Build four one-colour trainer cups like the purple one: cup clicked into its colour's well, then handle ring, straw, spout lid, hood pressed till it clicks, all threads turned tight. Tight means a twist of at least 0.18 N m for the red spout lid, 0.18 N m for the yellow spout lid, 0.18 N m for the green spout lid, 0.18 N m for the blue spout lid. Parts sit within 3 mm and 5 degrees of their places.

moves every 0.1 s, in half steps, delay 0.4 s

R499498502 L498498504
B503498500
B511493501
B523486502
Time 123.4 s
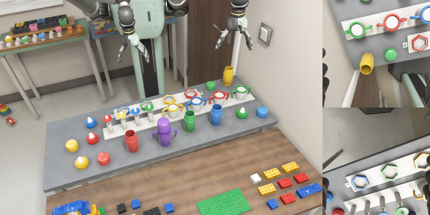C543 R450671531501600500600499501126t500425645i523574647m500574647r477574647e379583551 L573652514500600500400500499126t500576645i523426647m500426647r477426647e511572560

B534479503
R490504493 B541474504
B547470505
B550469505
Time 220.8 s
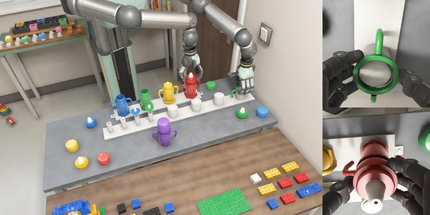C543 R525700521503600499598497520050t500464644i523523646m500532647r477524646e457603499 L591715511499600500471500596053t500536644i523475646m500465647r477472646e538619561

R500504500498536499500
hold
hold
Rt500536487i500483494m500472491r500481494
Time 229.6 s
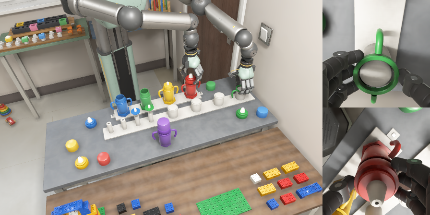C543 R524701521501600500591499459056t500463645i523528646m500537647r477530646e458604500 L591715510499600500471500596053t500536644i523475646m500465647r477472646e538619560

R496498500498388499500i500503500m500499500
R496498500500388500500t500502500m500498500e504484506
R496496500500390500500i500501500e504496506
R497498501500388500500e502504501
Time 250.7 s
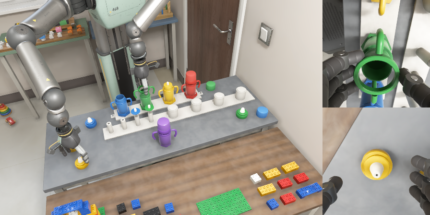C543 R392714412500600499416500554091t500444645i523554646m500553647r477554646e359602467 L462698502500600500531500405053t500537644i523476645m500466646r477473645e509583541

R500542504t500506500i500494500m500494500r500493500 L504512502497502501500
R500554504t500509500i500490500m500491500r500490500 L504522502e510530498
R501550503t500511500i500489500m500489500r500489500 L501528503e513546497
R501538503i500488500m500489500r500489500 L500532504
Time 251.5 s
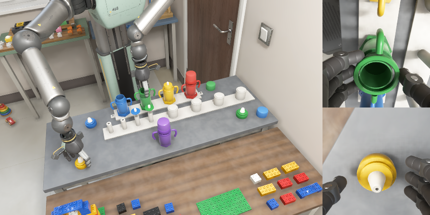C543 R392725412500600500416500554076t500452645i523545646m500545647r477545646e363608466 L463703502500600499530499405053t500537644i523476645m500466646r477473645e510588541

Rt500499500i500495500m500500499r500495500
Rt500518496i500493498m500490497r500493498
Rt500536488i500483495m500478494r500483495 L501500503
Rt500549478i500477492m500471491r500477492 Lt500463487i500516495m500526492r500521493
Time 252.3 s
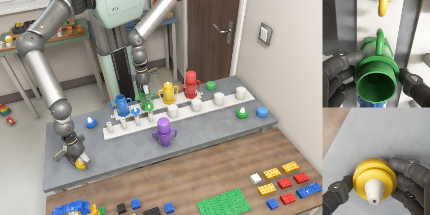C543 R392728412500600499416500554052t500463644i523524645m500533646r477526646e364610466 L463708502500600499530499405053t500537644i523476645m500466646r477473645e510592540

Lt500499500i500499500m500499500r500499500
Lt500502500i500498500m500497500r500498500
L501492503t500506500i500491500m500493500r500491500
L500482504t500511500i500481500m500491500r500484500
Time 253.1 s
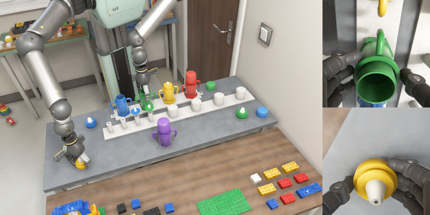C543 R392728412500600499416500554051t500464644i523523645m500533646r477525646e364610466 L463708502500600499530499405062t500541645i523471646m500461647r477468646e510592540

L501456503503500499500
L501476503
L499490502
hold
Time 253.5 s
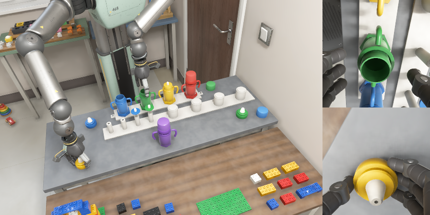C543 R392728412500600499416500554051t500464644i523523645m500533646r477525646e364610466 L463697502500600498530498405085t500553645i523451646m500450647r477451646e512585542

L500498504
hold
L502496501t500496500i500503500m500501499r500503500
L503488490t500492500i500506500m500505499r500506500
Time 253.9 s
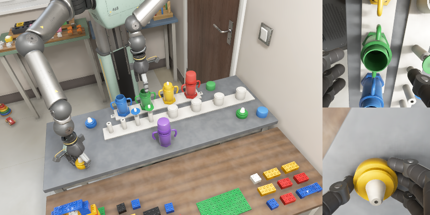C543 R392728412500600499416500554051t500464644i523523645m500533646r477525646e364610466 L463691502500600500530500405085t500553645i523450646m500449647r477450646e512582543

L505482476t500489500i500510500m500508500r500509500
L514486445500502500500t500490500i500511500m500510500r500511500
L520496416500504500500i500512500m500511500r500512500
L521516403t500495500i500512500m500512500r500512500
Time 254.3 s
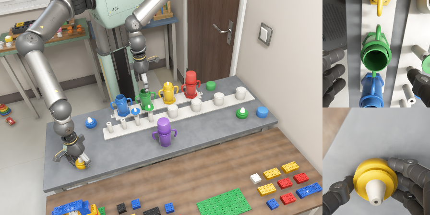C543 R392728412500600499416500554051t500464644i523523645m500533646r477525646e364610466 L463690501500600500530500405083t500551645i523451646m500450646r477451646e512581543

L521534403498504499500t500494500i500512500m500512500r500512500e437558473
L516534432t500491500i500511500m500512500r500512500e450564479
L508524466t500489500i500504500m500510500r500505500e470548487
L505512489t500488500i500504500m500505500r500504500e486526493
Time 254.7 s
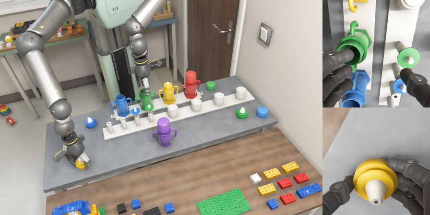C543 R392728412500600499416500554051t500464644i523523645m500533646r477525646e364610466 L466689487500600500529500404062t500541645i523464646m500462646r477463646e507581541

Lt500496500i500500501m500499500r500500501e493512496
Lt500497499i500503500m500502500r500504500
Lt500499500i500501500m500501500r500501500
Lm500499500
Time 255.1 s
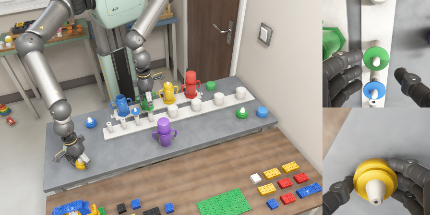C543 R392728412500600499416500554051t500464644i523523645m500533646r477525646e364609466 L469696473500600500527500404040t500532645i523474646m500475646r477474646e497593537

Lt500496500i500501500m500501500r500501500
Lt500499500
L501498507i500501500m500500501r500501500
Lt500497499i500502500m500502500r500502500
Lt500499500i500501500m500501500r500501500
Lt500498500
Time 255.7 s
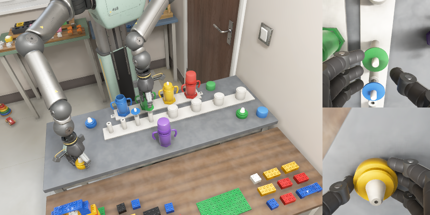C543 R392728412500600499416500554051t500464644i523523645m500533646r477525646e364609466 L469696473501600499527499404035t500527645i523476646m500475646r477476647e497594537

Lt500495499i500502499m500503499r500502499
L501504503t500498500i500503500m500503500r500503500
L501514503t500496500i500504500m500505500r500504500
L500520504t500497501r500504501e492530498
L500524504t500497500i500504500m500504500r500504500e493536496
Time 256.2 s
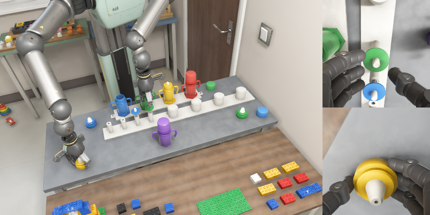C543 R392728412500600499416500554051t500464644i523523645m500533646r477525646e364609466 L469696473501600499527499404031t500525645i523477646m500477647r477478646e497593537

L501520503t500496500i500504500m500505500r500505500
L500512504t500496500i500504500r500505500
L500504504t500496500i500504500m500505500r500505500
L500500504t500496500i500504500m500505500r500505500
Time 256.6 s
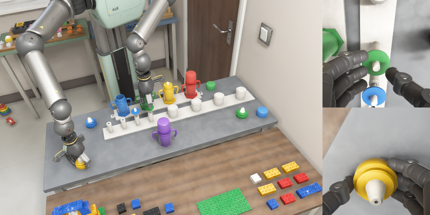C543 R392728412500600499416500554051t500464644i523523645m500533646r477525646e364610466 L469699473501600499527499404022t500521645i523481646m500481646r477482647e497596536

Lt500496500i500504500m500505500r500505500
Lt500496500i500504500m500505500r500505500
Lt500501500i500504500m500500499r500505500
L501498503499502502500i500504500r500505500
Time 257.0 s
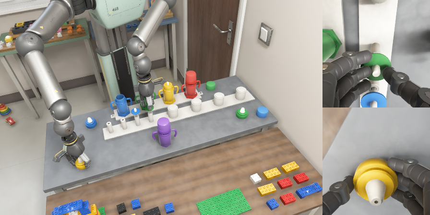C543 R392728412500600499416500554051t500464644i523523645m500533646r477525646e364610466 L469702473501600499527499404013t500517645i523486646m500486646r477487647e496600536

Li500504500m500500499
L500498504500500500500i500504500
Lt500499500i500499500m500499500
L500498504t500496499i500500499m500502500r500502499
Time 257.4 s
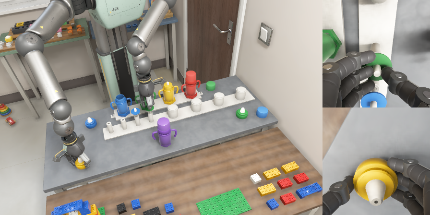C543 R392728412500600499416500554051t500464644i523523645m500533646r477525646e364610466 L469702473501600499527499404010t500516645i523490646m500488647r477493647e496600536

Lt500492498i500502499m500503499r500504498
Lt500492497i500503499m500504499
Lm500505498
Lt500494498i500502499m500506498r500502499
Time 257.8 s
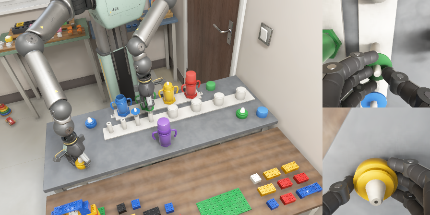C543 R392728412500600499416500554051t500464644i523523645m500533646r477525646e364610466 L469702473500600499527499404011t500516645i523493646m500487646r477496647e497600536

Lt500495498
Lm500507498
L500494504
L500486504
L503466504
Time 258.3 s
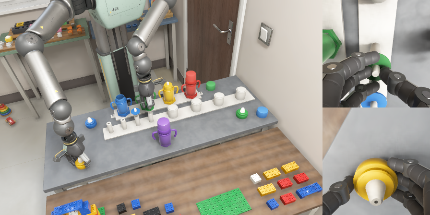C543 R392728412500600499416500554051t500464644i523523645m500533646r477525646e364610466 L469702473500600499527499404008t500512644i523496645m500487647r477500645e497600536

L503438504
L502414505
L499400506
L497396519
L491404545500498500500e526430520
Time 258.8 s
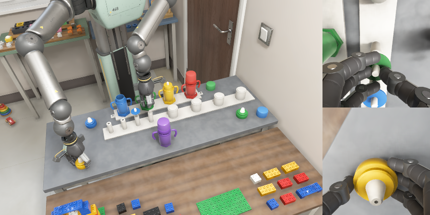C543 R392728412500600499416500554051t500464644i523523645m500533646r477525646e364610466 L469699473500600499527499404008t500512644i523496645m500487647r477500644e497597537

L486426573e538432526
L477450600502496501500e544436533
L474474606502496501500e539456529
L479490592e530480520
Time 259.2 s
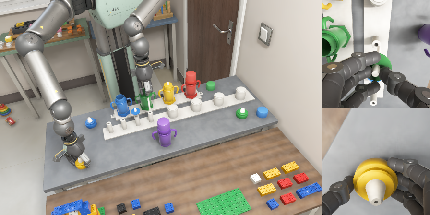C543 R392728412500600499416500554051t500464644i523523645m500533646r477525646e364610466 L469678475500600499527499404008t500512644i523496645m500487647r477500644e501584539

L486506560502498501500e519502507
L492526530e506518496
L497548510e499530488
L499574506e493544483
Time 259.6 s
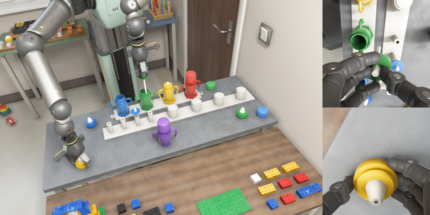C543 R392728412500600499416500554051t500464644i523523645m500533646r477525646e364610466 L464667494500600499529499404008t500512644i523496645m500487647r477500644e512570546

L500586504e494556481
L500588504e498572481
L500570504t500496499m500508497
L500546504
